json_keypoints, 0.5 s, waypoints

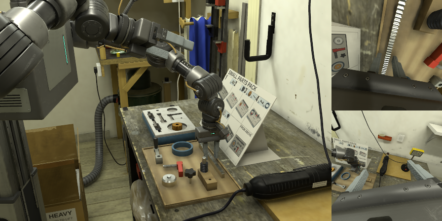R 515 -238 534, 82 37 -43, 53 -78 34, 110. L 625 129 37, 0 0 -100, -96 -29 0, 30. Camera 549 -1079 722, -7 92 -38, 100 6 -4
{"right": {"points": [416.1, -282.5, 585.2, 480.4, -187.2, 511.7, 549.3, -288.1, 556.1]}, "left": {"points": [624.4, 129.4, 157.1, 600.5, 122.1, 37.1, 648.6, 136.9, 37.2]}}

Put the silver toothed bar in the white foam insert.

{"right": {"points": [416.3, -281.7, 585.4, 480.5, -186.4, 511.8, 549.5, -287.1, 556.3]}, "left": {"points": [624.2, 129.2, 156.8, 614.7, 126.3, 36.7, 634.1, 132.4, 36.8]}}
